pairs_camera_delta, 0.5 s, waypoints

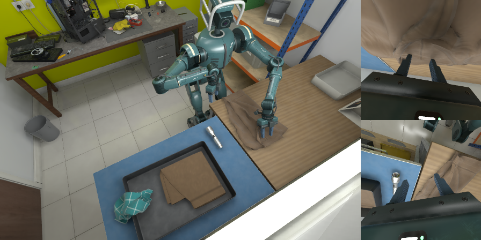R 216 -150 1089, 18 61 77, 55 -72 43, 66. L 556 96 1082, 17 89 41, 96 -25 13, 46. Base. Camera 1021, -4 -54 -84

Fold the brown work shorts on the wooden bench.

R: position x=+0 y=+0 z=+1 rotation rx=+0.0 ry=-0.3 rz=+0.0 | L: position x=+1 y=+8 z=+12 | base forward=+0 left=+0 turn_left=+0.0
